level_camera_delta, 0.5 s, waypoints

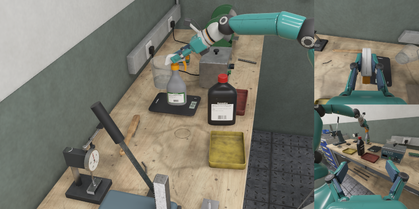R 692 570 1384, -94 7 -32, -32 0 95, 96. L 32 525 1170, -82 55 17, 21 0 98, 24. Camera 832, -4 53 84, 100 8 0

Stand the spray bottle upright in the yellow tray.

R501500500500500500500 L557505386500462500494
